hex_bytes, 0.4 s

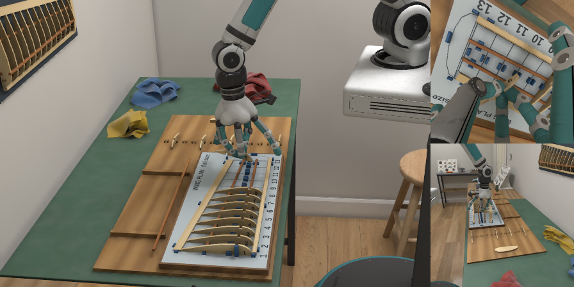R 28 749 1410, 9 99 -6, -57 0 -82, 2, tips 0 -8 146, 90 -30 145, 7 7 147, -6 7 147, -96 -31 142. Base. Camera 840, -2 46 89, 100 5 0

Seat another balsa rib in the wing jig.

9D799987585E802475FFF800800800800800800800800800800800800800800800800800800
